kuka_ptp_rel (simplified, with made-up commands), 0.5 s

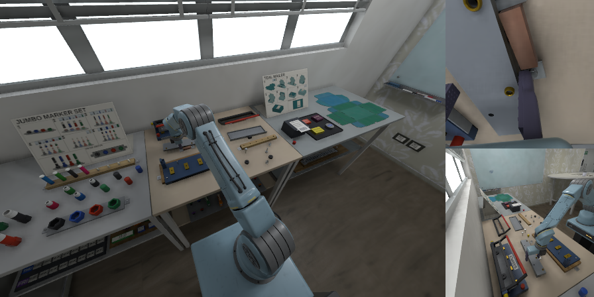R joints -11 57 2 71 -20 54 -82, 707 134 22, 12 -2 -99, -99 11 -12, 69. Torso joints 530. Head -23 46. Camera 14 153 669, 64 -28 -72, -40 -92 0

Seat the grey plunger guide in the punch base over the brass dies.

PTP_REL {A1 0.00, A2 -0.04, A3 0.01, A4 0.17, A5 0.03, A6 -0.17, A7 0.07}
GRIP(45.8)
